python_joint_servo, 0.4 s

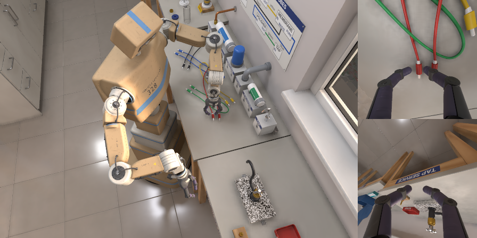R joints 64 61 -61 107 -83 -35 32, 454 -426 111, 44 -15 -88, -4 98 -19, 23, tips 0 -20 146, 0 20 147. L joints 87 7 -106 84 -69 -4 9, 393 86 33, 3 -6 -100, 93 37 1, 24, tips 0 21 146, 0 -20 147. Torso joints 503. Base. Camera 574 -733 1328, -24 47 -85, 93 36 -6
right.servo_j([1.121, 1.064, -1.069, 1.868, -1.447, -0.610, 0.566])
right.gripper.move(0.023)
right.move_thumb(0.000, -0.020, 0.146)
right.move_index(0.000, 0.020, 0.147)
left.servo_j([1.521, 0.117, -1.853, 1.464, -1.204, -0.062, 0.160])
left.gripper.move(0.024)
left.move_thumb(0.000, 0.021, 0.146)
left.move_index(0.000, -0.020, 0.147)
torso.move(0.503)
base.move(0.000, 0.000, 0.000)

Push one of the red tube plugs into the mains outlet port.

right.servo_j([1.122, 1.063, -1.069, 1.867, -1.447, -0.610, 0.566])
right.gripper.move(0.024)
left.servo_j([1.477, 0.106, -1.878, 1.427, -1.168, -0.089, 0.135])
left.gripper.move(0.025)
